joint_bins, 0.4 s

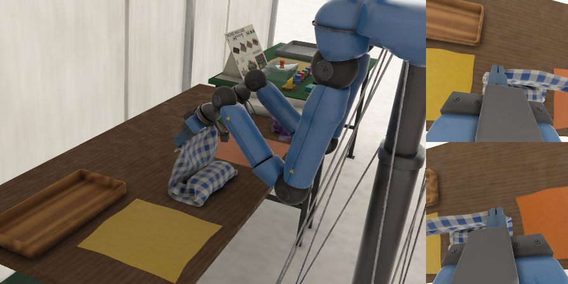R joints -19 2 131 -15 -95 17, 516 -127 994, 65 -5 -76, -8 -100 0, 3. L joints -16 4 129 -7 -93 8, 533 112 994, 64 -6 -76, -9 -100 1, 1. Torso joints 670. Base. Camera -81 1452 1632, 32 -86 -40, -92 -38 7

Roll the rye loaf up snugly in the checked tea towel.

95 77 163 101 151 156 15 111 73 168 113 158 143 0 128 128 128 128
